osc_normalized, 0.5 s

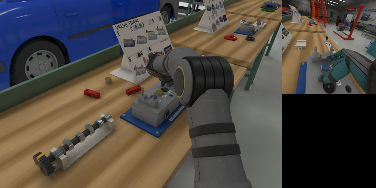R 468 -466 942, 46 -32 -83, -57 -82 -1, 33, tips 13 7 105, 13 69 105, 6 37 60. Base. Camera 81 190 1388, 53 -64 -56, -76 -65 3

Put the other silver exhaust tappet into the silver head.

[0.000, -0.003, 0.206, 0.000, 0.000, 0.000, 0.96, 0.004, 0.101, -0.012, 0.004, -0.109, -0.012, -0.002, -0.005, 0.000, 0.000, 0.000, 0.000]
